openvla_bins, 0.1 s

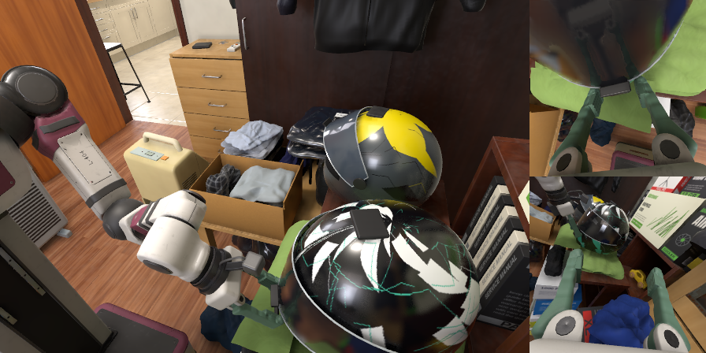R -100 349 160, 68 -47 56, 67 11 -73, 100. L 13 215 506, 72 54 43, 0 62 -79, 52. Camera 577, -8 -78 -62

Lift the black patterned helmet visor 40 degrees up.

128 128 128 128 128 128 255 128 124 125 128 128 128 132
